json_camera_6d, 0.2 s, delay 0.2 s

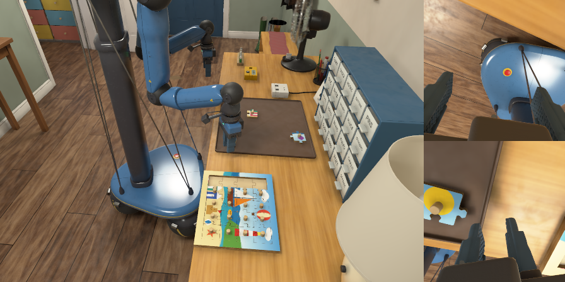R 63 18 1067, -1 77 63, 32 60 -73, 28. L -26 -387 1546, 0 77 64, 13 64 -76, 94. Base. Camera 750, 0 -77 -64
{"right": {"position": [0.063, 0.018, 1.067], "rotation": [0.946, -0.198, 0.256, 0.324, 0.602, -0.730], "gripper": 0.028}, "left": {"position": [-0.026, -0.387, 1.546], "rotation": [0.992, -0.080, 0.099, 0.127, 0.636, -0.761], "gripper": 0.094}, "base": [0.000, 0.000, 0.000]}

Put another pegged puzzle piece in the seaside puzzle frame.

{"right": {"position": [0.073, -0.022, 1.122], "rotation": [0.998, 0.047, -0.048, -0.067, 0.638, -0.767], "gripper": 0.028}, "left": {"position": [-0.026, -0.387, 1.546], "rotation": [0.992, -0.080, 0.099, 0.127, 0.636, -0.761], "gripper": 0.094}, "base": [0.000, 0.000, 0.000]}
